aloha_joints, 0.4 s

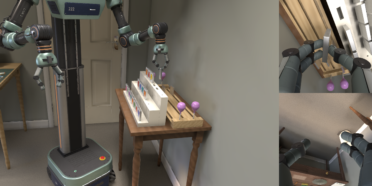R joints -8 32 120 30 -96 -75, 412 -338 265, 21 0 -98, 0 100 0, 56, tips 0 -37 145, 12 36 146, -12 36 146. L joints 13 14 102 10 -110 34, 494 323 276, 10 7 -99, -83 -54 -12, 5, tips 0 12 145, 12 -10 147, -12 -10 146. Torso joints 928. Base. Camera 1377 -703 630, -67 65 -37, 68 73 6
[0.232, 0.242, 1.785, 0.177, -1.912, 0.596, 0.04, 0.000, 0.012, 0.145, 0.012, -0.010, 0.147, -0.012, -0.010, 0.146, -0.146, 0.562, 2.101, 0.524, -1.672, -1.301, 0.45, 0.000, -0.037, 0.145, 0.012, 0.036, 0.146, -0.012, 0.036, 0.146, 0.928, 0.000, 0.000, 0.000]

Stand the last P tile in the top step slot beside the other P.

[0.343, 0.010, 1.668, -0.112, -1.952, 0.999, 0.00, 0.000, 0.002, 0.140, 0.012, -0.002, 0.144, -0.012, -0.004, 0.143, -0.151, 0.567, 2.107, 0.527, -1.670, -1.296, 0.45, 0.000, -0.037, 0.145, 0.012, 0.037, 0.146, -0.012, 0.037, 0.146, 0.928, 0.000, 0.000, 0.000]
